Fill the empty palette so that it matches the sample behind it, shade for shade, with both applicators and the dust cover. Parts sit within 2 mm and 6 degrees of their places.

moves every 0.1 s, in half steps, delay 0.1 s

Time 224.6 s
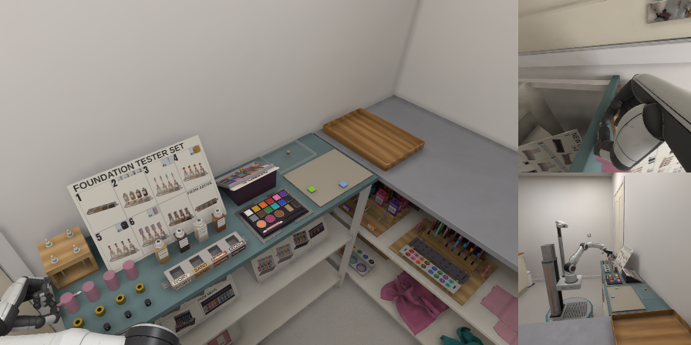C541 R363731371554570547434500575000t524554654i526577657m509562604r486557592l470556584e455666313

Rt501507497i501494497m500500495r500500496l501500496
Ri501493497m500500495r500500496l501501496
Rt501508496i501493496m500500495r500501496
Rm500500496r500501496l501501497
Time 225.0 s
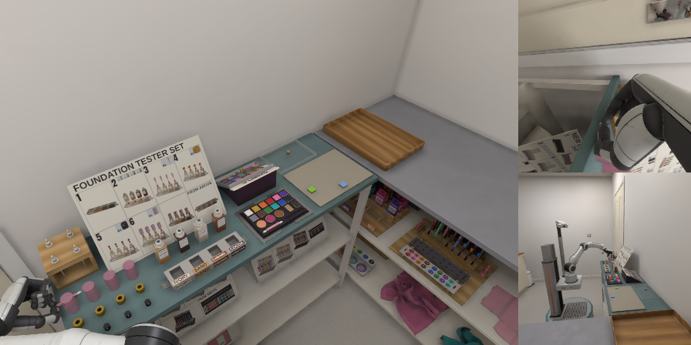C541 R363731371554570547434500575000t524554655i527577657m509562598r486556588l470557579e455666313

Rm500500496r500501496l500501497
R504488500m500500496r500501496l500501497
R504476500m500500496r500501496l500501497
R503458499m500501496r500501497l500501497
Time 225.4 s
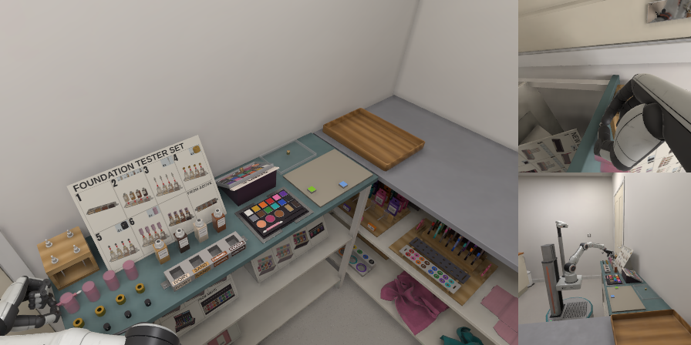C541 R363730371554570547434500575000t524554655i526577657m509561593r486558583l469558575e456665313

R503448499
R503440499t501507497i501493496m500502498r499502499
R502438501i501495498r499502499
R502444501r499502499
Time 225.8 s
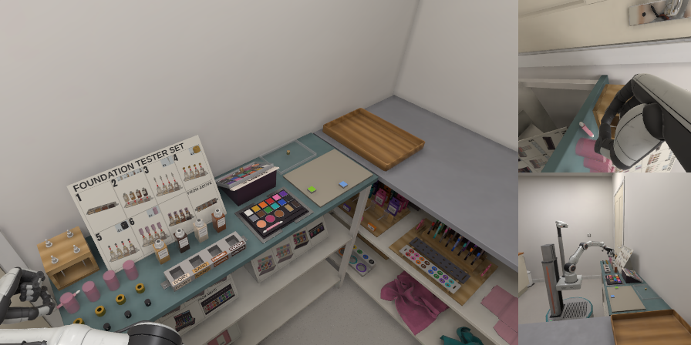C541 R363719371553570547434500575000t525557653i527574655m510563589r486559580l469559573e457664313

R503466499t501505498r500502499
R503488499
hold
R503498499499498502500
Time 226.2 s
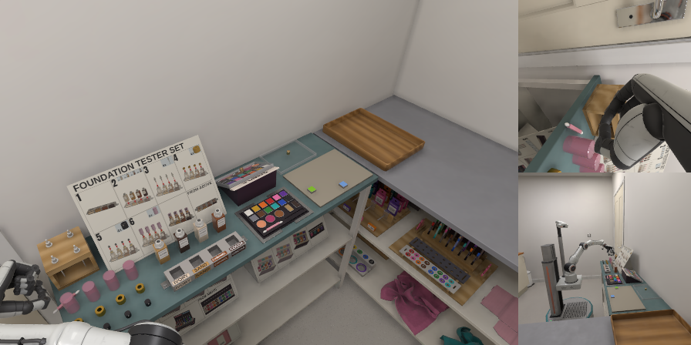C541 R363713371554570547434500575000t525557653i527574655m510564589r486561580l469559573e457664313

R507502499491494509500t500501499i500499499m500499503r500499502l501499502
R512508497485488517500t500495501i499506501m499499508r500499505l500499505
R514516498481486522500t499491501i498511501m499499513r500495510l501496508
R515524496479486521500m499499511r500497511l501497509
